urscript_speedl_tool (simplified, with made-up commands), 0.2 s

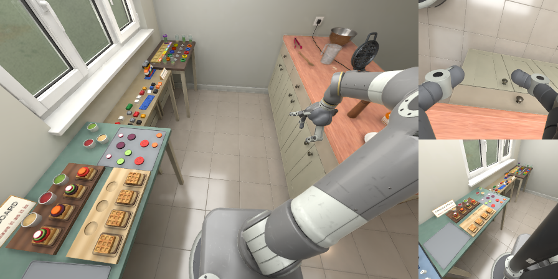R 482 598 507, 0 100 3, -3 -3 100, 62, tips 0 -44 169, 30 123 159, 0 42 172, -30 122 159. Base. Camera 778, 0 79 61, 100 0 0

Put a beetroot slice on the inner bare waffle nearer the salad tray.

speedl(in_tool([0.003, 0.002, 0.000, 0.00, 0.00, 0.00]), a=5)
rq_move(150)
set_thumb([0.000, 0.000, 0.000])
set_index([0.000, 0.000, 0.000])
set_middle([0.000, 0.000, 0.000])
set_ring([0.000, 0.000, 0.000])
set_base([0.232, 0.012, 0.58])
